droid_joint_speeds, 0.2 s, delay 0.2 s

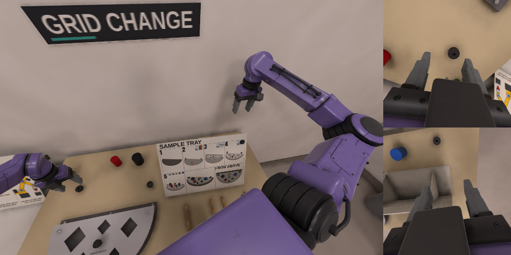R joints 147 87 47 104 -38 -130 78, 425 -474 325, 0 0 -100, -27 -96 0, 58. L joints 107 49 44 82 88 71 6, 555 362 112, 0 0 -100, -5 100 0, 58. Torso joints 840. Base. Camera 117 -37 734, 58 -31 -75, -47 -88 0

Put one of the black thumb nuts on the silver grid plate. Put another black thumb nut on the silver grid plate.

[-0.31, -0.11, -0.22, -0.04, -0.48, 0.77, -0.28, 0.38, -0.35, -0.16, 0.10, -0.45, 0.17, -0.13, 0.41, 0.38, 0.001, 0.000, 0.000, 0.00]
